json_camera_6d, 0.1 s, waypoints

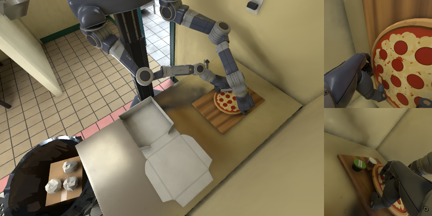R 394 -114 913, 45 56 70, 84 0 -55, 34, tips 16 13 110, 15 80 111, 6 44 74, -10 40 66, -21 39 59. L 483 -24 852, 63 -1 77, -14 -99 10, 34, tips 15 -14 110, 15 -81 111, 6 -44 74, -10 -40 66, -22 -39 59. Base. Camera 1666, -6 -50 -86
{"right": {"position": [0.394, -0.114, 0.913], "rotation": [0.307, -0.831, 0.464, 0.837, 0.005, -0.547], "gripper": 0.034, "thumb": [0.016, 0.013, 0.110], "index": [0.015, 0.080, 0.111], "middle": [0.006, 0.044, 0.074], "ring": [-0.010, 0.040, 0.066], "little": [-0.021, 0.039, 0.059]}, "left": {"position": [0.483, -0.024, 0.852], "rotation": [-0.763, 0.167, 0.625, -0.136, -0.986, 0.097], "gripper": 0.034, "thumb": [0.015, -0.014, 0.110], "index": [0.015, -0.081, 0.111], "middle": [0.006, -0.044, 0.074], "ring": [-0.010, -0.040, 0.066], "little": [-0.022, -0.039, 0.059]}, "base": [0.000, 0.000, 0.000]}

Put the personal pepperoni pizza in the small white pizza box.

{"right": {"position": [0.397, -0.110, 0.911], "rotation": [0.304, -0.827, 0.472, 0.840, -0.001, -0.543], "gripper": 0.034, "thumb": [0.016, 0.014, 0.108], "index": [0.015, 0.080, 0.110], "middle": [0.006, 0.044, 0.074], "ring": [-0.010, 0.040, 0.066], "little": [-0.021, 0.039, 0.060]}, "left": {"position": [0.480, -0.027, 0.855], "rotation": [-0.764, 0.165, 0.624, -0.136, -0.986, 0.094], "gripper": 0.033, "thumb": [0.016, -0.013, 0.110], "index": [0.016, -0.080, 0.111], "middle": [0.006, -0.043, 0.075], "ring": [-0.010, -0.040, 0.067], "little": [-0.021, -0.039, 0.060]}, "base": [0.000, 0.001, 0.000]}
